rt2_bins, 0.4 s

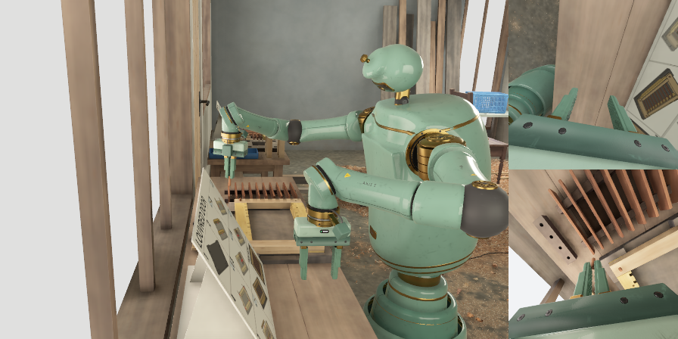R 588 -288 114, 2 -1 -100, -94 33 -2, 7. L 399 362 84, 0 0 -100, 100 1 0, 56. Base. Camera 598 1220 553, -6 -96 -27, -100 6 2

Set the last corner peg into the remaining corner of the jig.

0 57 150 128 128 128 128 255 128 128 128 128 128 128 126 128 128 128
